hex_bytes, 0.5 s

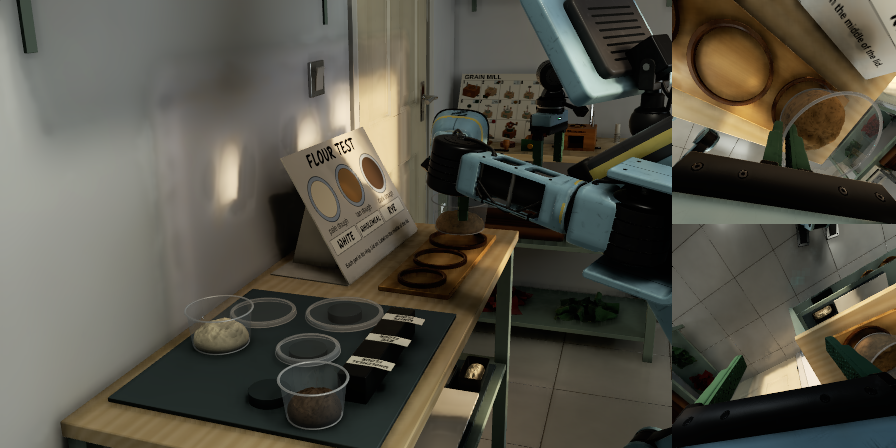R 509 386 1791, 0 100 0, -62 0 -78, 110. L 276 471 1639, 1 97 22, 5 -22 97, 6. Base. Camera 1370, -1 28 96, 100 3 0

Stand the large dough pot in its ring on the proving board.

8008008008008008000008167FC8468237FC7FFFFF800800800
